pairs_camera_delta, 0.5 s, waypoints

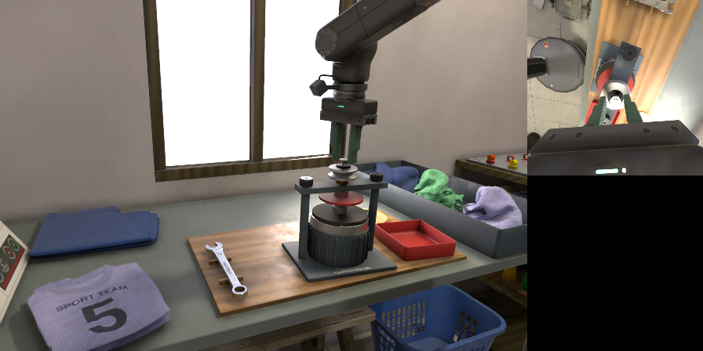R 173 -42 772, -1 96 28, -64 -22 74, 31. Base. Camera 423, 2 -96 -28

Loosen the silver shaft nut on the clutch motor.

position x=-1 y=+0 z=+1 rotation rx=-0.7 ry=+30.9 rz=+8.8 grip=-29 | base forward=+0 left=+0 turn_left=+0.0
